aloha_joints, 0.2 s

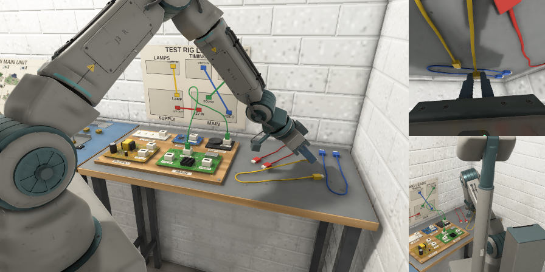R joints -17 47 -24 102 71 -10 -34, 710 -100 846, 59 -39 -71, 56 83 0, 14. Torso joints 479. Base. Camera 50 -413 1204, 59 70 -40, 76 -65 -1
[-0.289, 0.824, -0.424, 1.777, 1.236, -0.167, -0.597, 0.13, 0.479, 0.000, 0.000, 0.000]

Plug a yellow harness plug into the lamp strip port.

[-0.294, 0.827, -0.431, 1.774, 1.245, -0.163, -0.603, 0.00, 0.479, 0.000, 0.000, 0.000]
